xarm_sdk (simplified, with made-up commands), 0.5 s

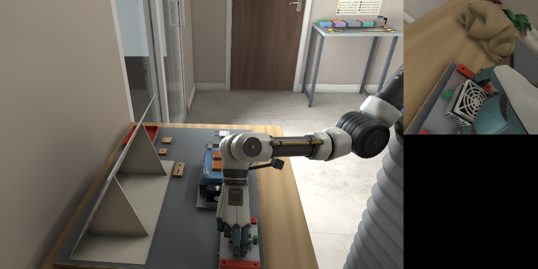R 532 -73 865, 0 0 -100, 29 96 0, 72, tips 15 3 125, 24 90 125, 7 90 125, -10 39 64, -21 39 58. Base. Camera 703 396 1466, -15 -84 -52, -98 19 -2
arm.set_servo_cartesian([531.8, -72.9, 865.1, 179.9, -0.1, 163.4])
arm.set_gripper_position(636)
arm.move_thumb(15.3, 3.4, 124.6)
arm.move_index(23.8, 90.0, 125.5)
arm.move_middle(6.6, 90.3, 125.5)
arm.move_ring(-10.1, 39.3, 63.7)
arm.move_little(-21.2, 39.2, 58.1)
base.move(0.0, 0.0, 0.0)

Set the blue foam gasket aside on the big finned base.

arm.set_servo_cartesian([531.1, -72.2, 885.7, 179.9, -0.1, 163.4])
arm.set_gripper_position(633)
arm.move_thumb(15.3, 3.6, 124.6)
arm.move_index(23.8, 90.2, 125.5)
arm.move_middle(6.6, 90.1, 125.5)
arm.move_ring(-10.1, 40.4, 66.2)
arm.move_little(-21.3, 39.2, 59.6)
base.move(0.1, 0.0, 0.0)
